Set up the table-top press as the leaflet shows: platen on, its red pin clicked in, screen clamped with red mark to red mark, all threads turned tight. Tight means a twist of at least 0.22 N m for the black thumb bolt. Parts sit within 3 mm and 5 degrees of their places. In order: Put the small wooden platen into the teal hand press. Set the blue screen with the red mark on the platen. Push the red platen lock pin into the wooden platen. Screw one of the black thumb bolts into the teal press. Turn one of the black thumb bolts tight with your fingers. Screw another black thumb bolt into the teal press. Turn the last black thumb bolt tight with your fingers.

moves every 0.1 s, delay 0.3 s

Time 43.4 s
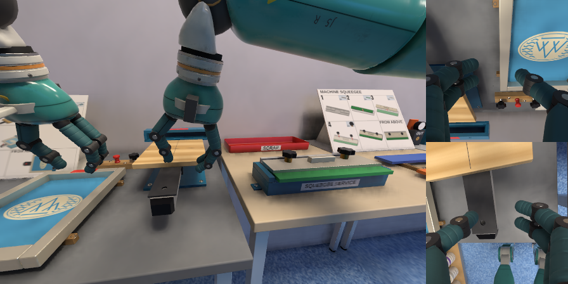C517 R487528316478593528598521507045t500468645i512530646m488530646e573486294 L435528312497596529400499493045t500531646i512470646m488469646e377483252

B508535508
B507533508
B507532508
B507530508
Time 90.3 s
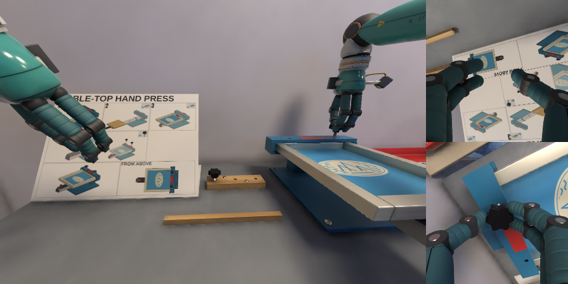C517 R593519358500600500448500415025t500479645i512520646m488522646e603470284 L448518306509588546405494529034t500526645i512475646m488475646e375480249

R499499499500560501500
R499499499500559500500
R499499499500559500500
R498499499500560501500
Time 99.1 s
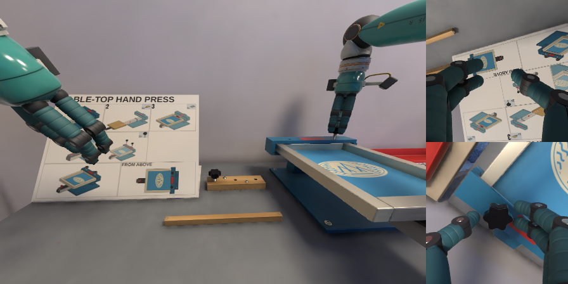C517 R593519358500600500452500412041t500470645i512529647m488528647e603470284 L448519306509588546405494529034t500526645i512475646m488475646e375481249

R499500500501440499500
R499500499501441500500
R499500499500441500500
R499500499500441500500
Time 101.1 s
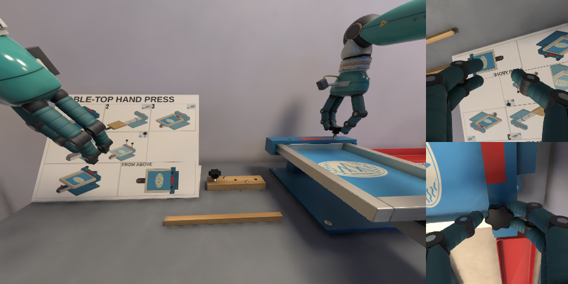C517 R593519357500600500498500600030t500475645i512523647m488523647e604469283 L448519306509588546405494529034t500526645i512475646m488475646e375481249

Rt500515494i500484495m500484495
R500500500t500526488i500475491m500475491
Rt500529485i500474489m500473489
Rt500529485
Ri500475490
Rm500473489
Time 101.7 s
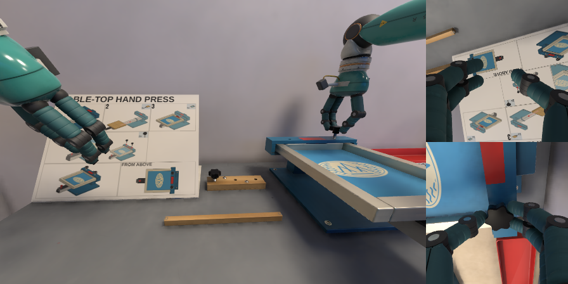C517 R593519357500600500499500600024t500479645i512520647m488521647e604469283 L448519306509588546405494529034t500526645i512475646m488475646e375481249

hold
R500499499500504500500
R500499499500525500500
R500499500499547500500
R500499500499557500500
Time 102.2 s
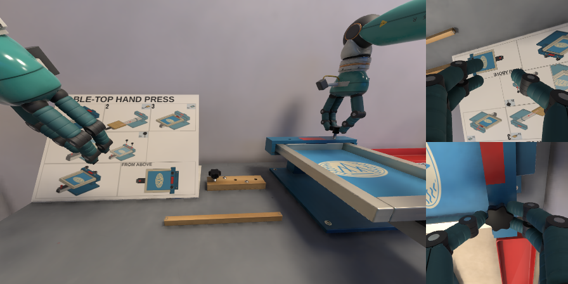C517 R593519357500600500501500600024t500479644i512520646m488521647e604469283 L448519306509588546405494529034t500526645i512475646m488475646e375481249

R499499500499560500500
R500499500500560501500
R500499500500560501500
R500499500499561501500e499504501
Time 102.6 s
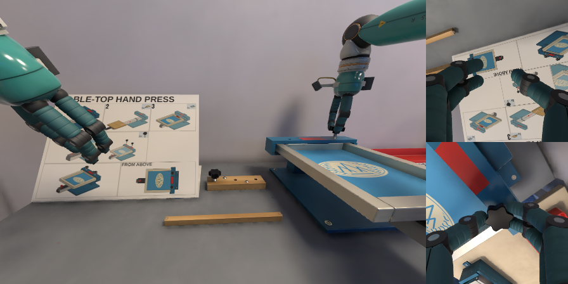C517 R592519357501600500571500571024t500479644i512520646m488521647e604469284 L448519306509588546405494529034t500526645i512475646m488475646e375480249

R500499500499561501500
R500499500499560501500
R500499499499560500500
R500499499499560501500
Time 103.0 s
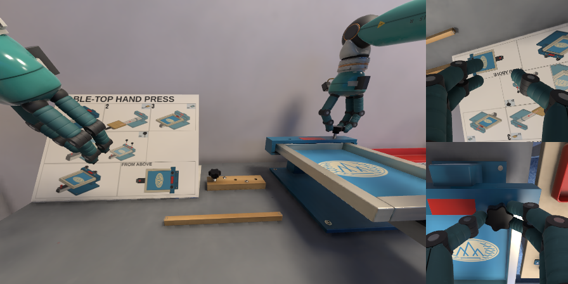C517 R592519358500600500599500489024t500479645i512520646m488521647e603470284 L448519306509588546405494529034t500526645i512475646m488475646e375480249

R500499499500560501500
R500499499500560501500
R500499500499560501500
R500499500499560501500
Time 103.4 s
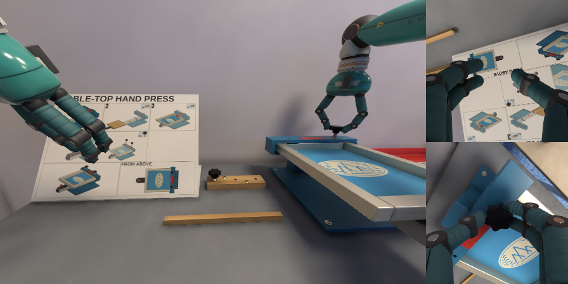C517 R593519358500600500554500416024t500479645i512519646m488521647e603470284 L448518306509588546405494529034t500526645i512475646m488475646e375480249

R500499500500560500500
R500499499500560500500t500527488i500479492m500476491
R500499499500560500500t500530485i500477490m500474489
R500499499500560500500t500527488i500479492m500476491
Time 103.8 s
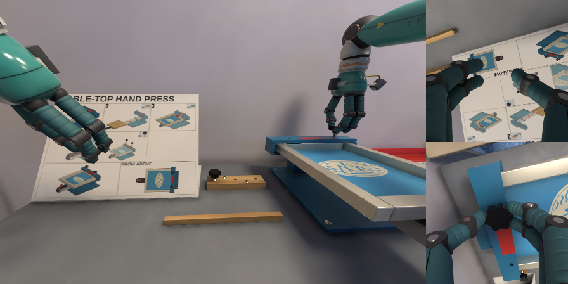C517 R593519358500600500468500405024t500479645i512519646m488521647e603470284 L448519306509588546405494529034t500526645i512475646m488475646e375480249

R500499499500559500500t500530485i500477490m500474489
R500499499500560501500
R500499499500560501500
R500499499499559500500
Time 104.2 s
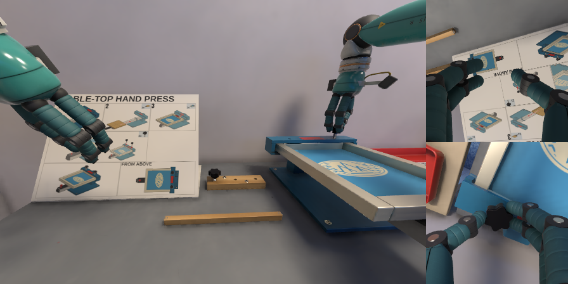C517 R593519357500600500406500465024t500479645i512519646m488521647e604471284 L448519306509588546405494529034t500526645i512475646m488475646e375480249

R500499499499560500500e499504501
R500499499500560500500
R500499499500556500500t500521491i500484494m500481493
R500499499499534500500t500507497i500494498m500493498
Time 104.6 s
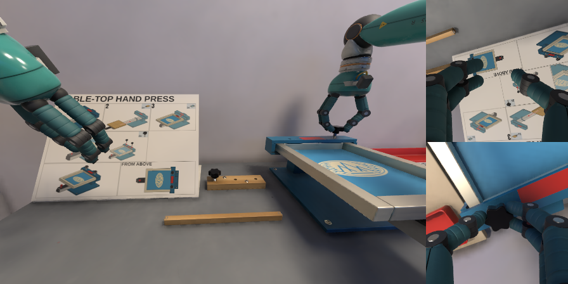C517 R593519357500600500414500551024t500479645i512519646m488521647e604472284 L448519306509588546405494529034t500526645i512475646m488475646e375480249

R500499500500507500500t500499500i500501500m500501500
R501499500500477500500t500498500i500502500m500502500
R501499500500455500500t500497500i500503500m500503500
R501500500500444500500t500497500i500503500m500504500
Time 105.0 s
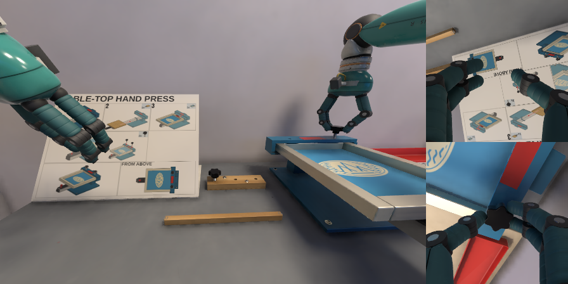C517 R593519357500600500449500586027t500477645i512521647m488522647e604472284 L448518306509588546405494529034t500526645i512475646m488475646e375480249

R500501501501441500500t500493500i500506499m500506499 L500500500
R500500501501441500500t500496500m500506499
R500500501501440499500i500504500m500503500
R500500501500441499500i500501500
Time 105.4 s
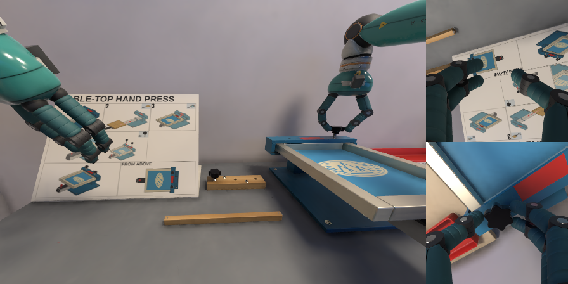C517 R593519357500600500404500527035t500473645i512525647m488526647e604472284 L448519306509588546405494529034t500526645i512475646m488475646e375480249

R500500501500441500500m500499500
R499500501501440500500t500500501
R499500501501440500500
R499499500501441499500
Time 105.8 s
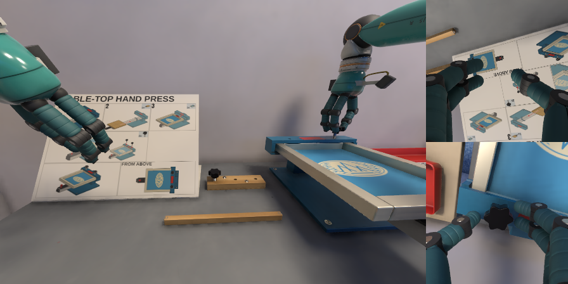C517 R593519358500600500419500442041t500471645i512529646m488530647e603471284 L448518306509588546405494529034t500526645i512475646m488475646e375480249

R499499500501441499500
R499500500500440500500
R499500500500440500500
R499500500501441500500
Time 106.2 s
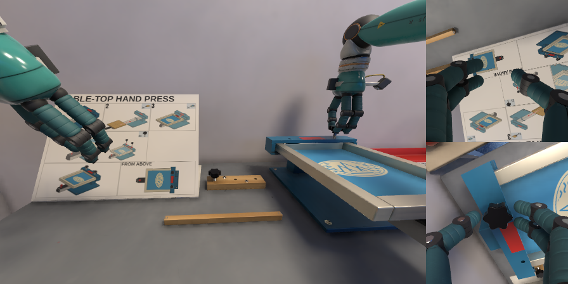C517 R593519358500600500494500400041t500471646i512529646m488529646e603470284 L448518306509588546405494529034t500526645i512475646m488475646e375480249

R499500499501441500500
R499500499500441500500
R499500499501441499500
R500500499501440500500
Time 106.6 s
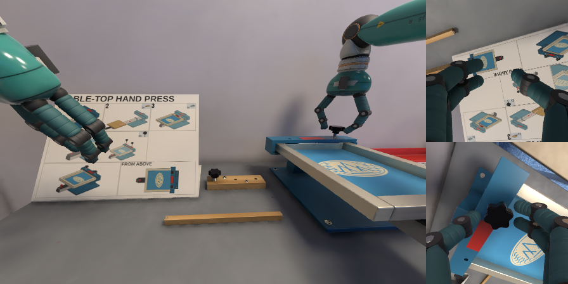C517 R592519358500600500574500433041t500471646i512529646m488529646e603470284 L448518306509588546405494529034t500526645i512475646m488475646e375480249

R501500499500440500500
R500500499500441500500
R500500499501441500500
R501500499501440500500
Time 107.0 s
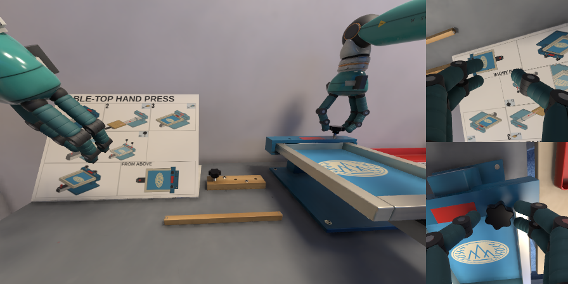C517 R592519357500600500599500516041t500471646i512529646m488529646e604469284 L448518306509588546405494529034t500526645i512475646m488475646e375480249

R501500499501441500500
R500500500501440499500
R501500500500444499500t500505500i500496500m500496500
R501500500500465500500t500506500m500495500
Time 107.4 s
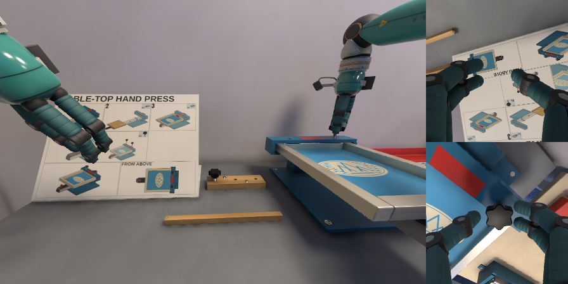C517 R592519357500600500550500587041t500471646i512529646m488529646e605469284 L448518306509588546405494529034t500526645i512475646m488475646e375480249

Rt500506500i500496500
R500500500500498500500t500506500i500496500m500495500
Rt500506500i500496500m500499500
Rt500503500i500496500
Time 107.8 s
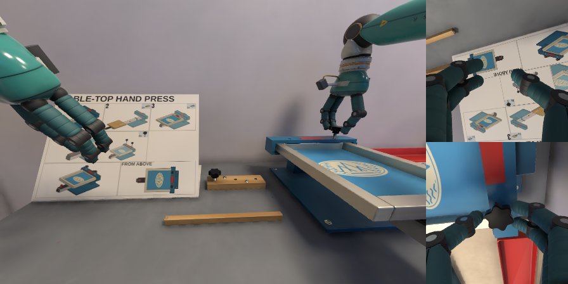C517 R593519357500600500499500600032t500476646i512525646m488525647e605469283 L448518306509588546405494529034t500526645i512475646m488475646e375480249

Rt500511496i500492498m500491498
Rt500523490i500483495m500481494
Rt500525488i500481493m500480493
Rt500522490i500483494m500483494
Rt500522490i500482494m500482494
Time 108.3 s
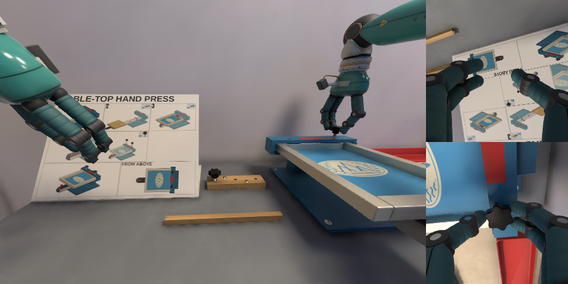C517 R593519357500600500498500600026t500480645i512523646m488523646e604469284 L448518306509588546405494529034t500526645i512475646m488475646e375480249

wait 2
R499499500500525500500
R499499500500550500500
R499499501499559500500
R499499501499559501500t500525488i500480493m500480493
R499499501500560500500t500528486i500478491m500478492
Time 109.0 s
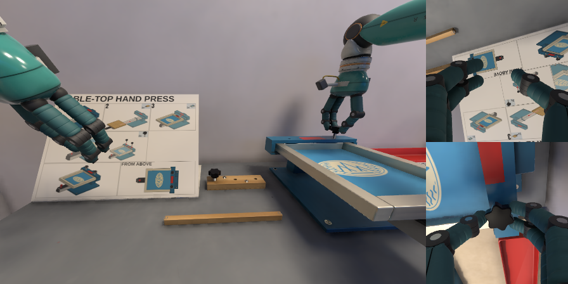C517 R593519357500600500523500597025t500480645i512523646m488522646e605469283 L448518306509588546405494529034t500526645i512475646m488475646e375480249

R499499501500560500500t500531484i500475490m500476491
R500499501499559501500
R500499501499559501500
R500499501499560500500
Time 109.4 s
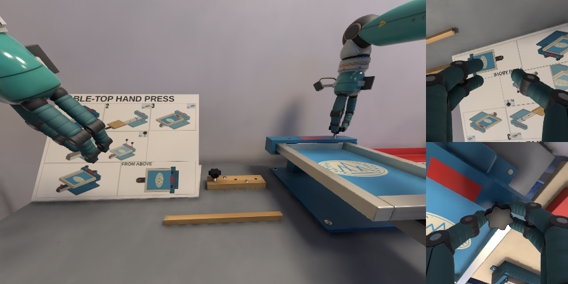C517 R592519357500600500590500543025t500480645i512522646m488522646e604469284 L448518306509588546405494529034t500526645i512475646m488475646e375480249

R501499501500560500500
R501499500500559500500
R501499500500560500500
R501499500499560501500
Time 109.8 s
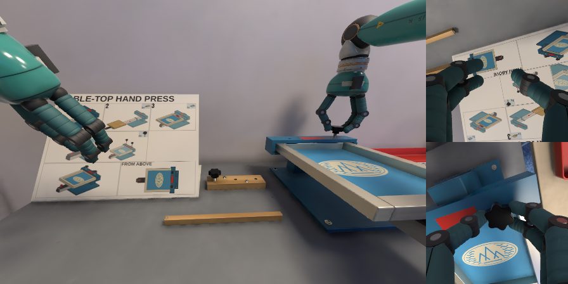C517 R592519358500600500590500457024t500480645i512522646m488522646e603469284 L448518306509588546405494529034t500526645i512475646m488475646e375480249

R501499499499560501500e499504500
R501499499500559500500
R501499499500560500500
R501499498499560500500
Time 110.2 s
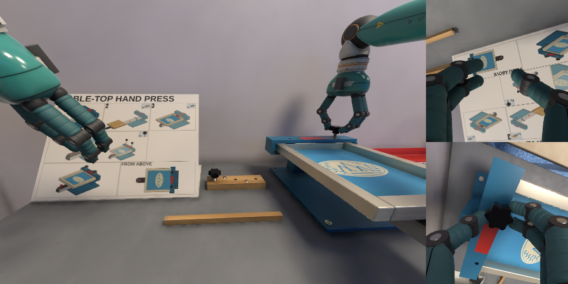C517 R592519358500600500523500403024t500480645i512522646m488521646e603470284 L448518306509588546405494529034t500526645i512475646m488475646e375480249

R501499498499559501500
R500499498500559500500
R500499498500558500500
R500499499500497500500
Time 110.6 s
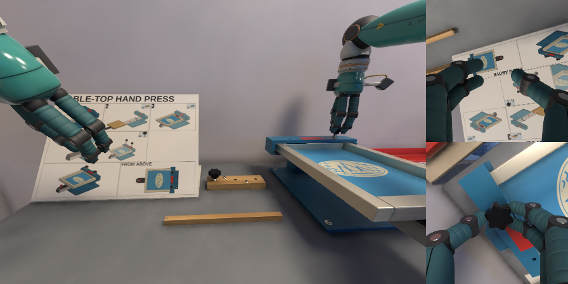C517 R593520358500600500439500421024t500480645i512522646m488521646e603471284 L448519306509588546405494529034t500526645i512475646m488475646e375480249

hold
hold
R500499499500499500500
hold
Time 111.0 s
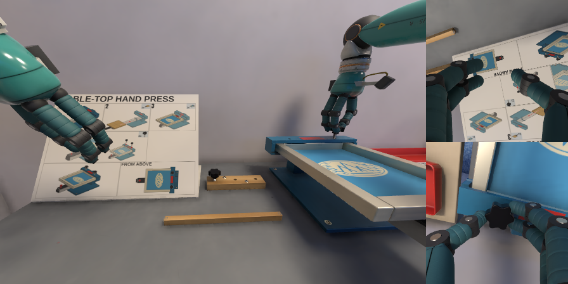C517 R593520358500600500417500445024t500480645i512522646m488520646e603471284 L448519306509588546405494529034t500526645i512475646m488475646e375480249

hold
R500499498500504500500
R500498497500510500500
R500498497499514500500
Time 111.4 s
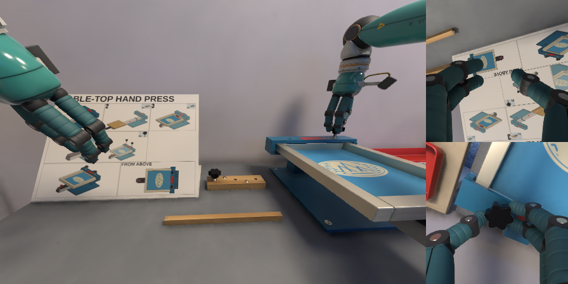C517 R593520358500600500418500443024t500480645i512522646m488520646e603471284 L448519306509588546405494529034t500526645i512475646m488475646e375480249

R500498497499516500500
R499498497500516500500
R499498497500516500500
R500498497499514500500
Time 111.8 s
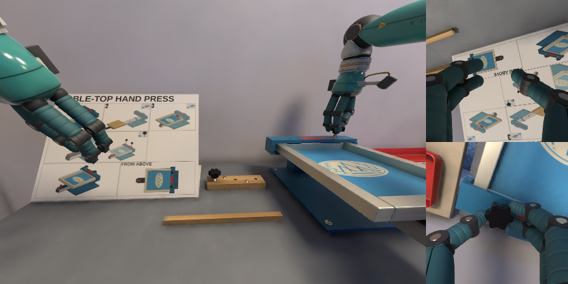C517 R593520358500600500410500457024t500480645i512522646m488521646e603471284 L448519306509588546405494529034t500526645i512475646m488475646e375480249

R499498497499510500500
R499498497500508500500
R499498497500507500500
R499498497499506500500
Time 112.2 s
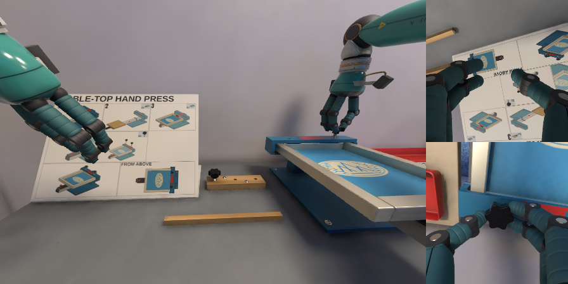C517 R593520358500600500403500476024t500480645i512522646m488521646e603471284 L448519306509588546405494529034t500526645i512475646m488475646e375480249

R499498497499506500500
R499498497500507500500
R499498497500507500500
R499498497500506501500
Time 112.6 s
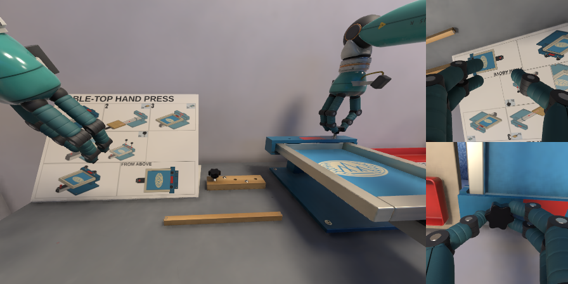C517 R593520358500600500401500484024t500480645i512522646m488521646e603471284 L448519306509588546405494529034t500526645i512475646m488475646e375480249

R499498497499506501500
R499498497499507500500
R499498497500507500500
R499498497500505500500
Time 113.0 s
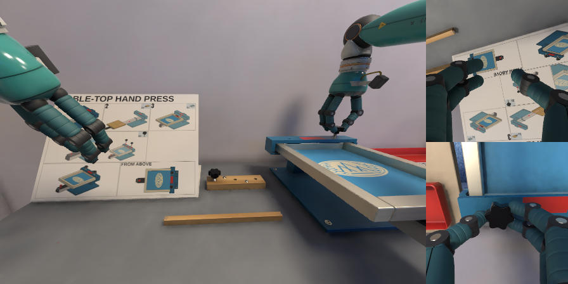C517 R593520357500600500400500492024t500480645i512522646m488521646e604471284 L448519306509588546405494529034t500526645i512475646m488475646e375480249

hold
hold
R500499499500500500500
hold
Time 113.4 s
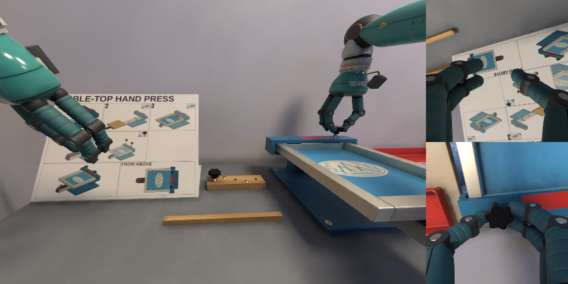C517 R593520357500600500400500499024t500480645i512522646m488521646e604471284 L448519306509588546405494529034t500526645i512475646m488475646e375480249

hold
hold
R500500500500500500500
hold
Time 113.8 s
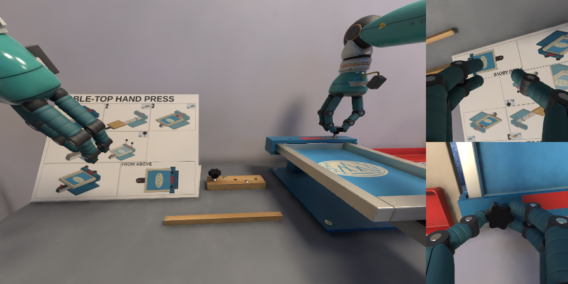C517 R593520358500600500400500498024t500480645i512522646m488521646e604471284 L448519306509588546405494529034t500526645i512475646m488475646e375480249

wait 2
Rt500527487i500479492m500481493
Rt500512496i500491498m500492498
Rt500499500i500501500m500501500
Rt500498500i500502500m500502500
Rt500497500i500503500m500503500
Rt500497500i500503500m500503500
Rt500491500i500508500m500508500
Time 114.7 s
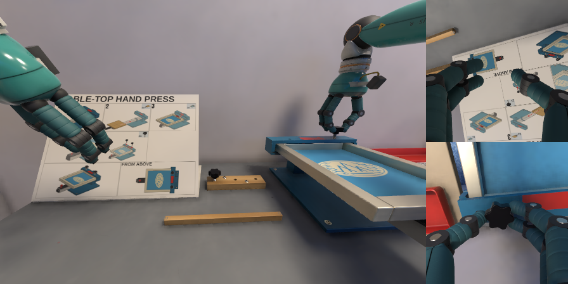C517 R593520358500600500400500498027t500479646i512524647m488522647e603471284 L448519306509588546405494529034t500526645i512475646m488475646e375480249

Ri500505500
Ri500503500m500504500
Rt500498500
R500498500
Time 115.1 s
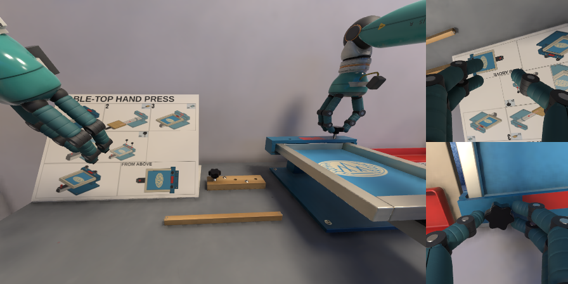C517 R593520358500600500400500498039t500473646i512529647m488528647e604471284 L448519306509588546405494529034t500526645i512475646m488475646e375480249

R499485499500501500500
R498470498t500499500i500501500m500501500
R484472496499493500500
R467487495499483500500
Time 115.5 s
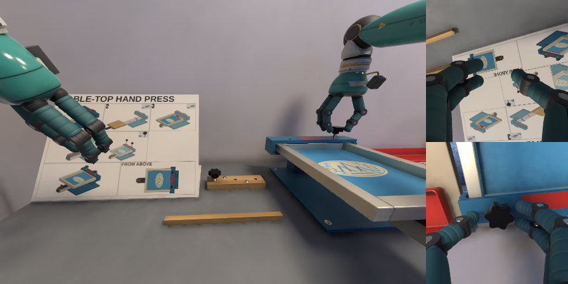C517 R593517358500600500400500499044t500469646i512530647m488530647e603470284 L448519306509588546405494529034t500526645i512475646m488475646e375480249

R454499494500477500500t500499500
R449502494500474500500
R447503493500473500500
R447503493500473500500
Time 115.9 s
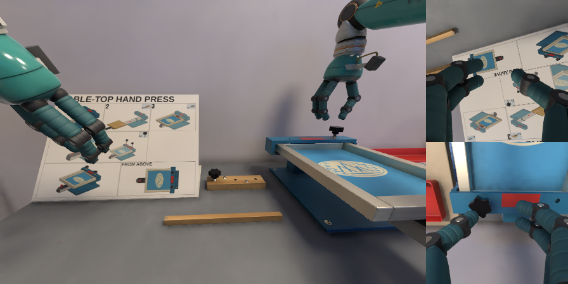C517 R581510356500600500402500478046t500468646i512531647m488531647e601467285 L448519306509588546405494529034t500526645i512475646m488475646e375480249

R447504493500472500500
R447504493500472501500
R448504493500473501500
R448504494500473500500
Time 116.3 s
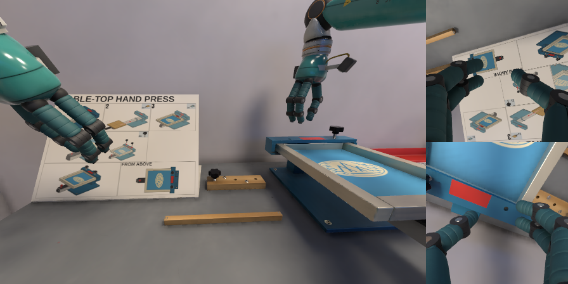C517 R558512352501600500420501441046t500468646i512531647m488531647e594469289 L448519306509588546405494529034t500526645i512475646m488475646e375480249

R447503494500473500500
R447503494500473500500
R448504493500473500500
R448504493500473501500
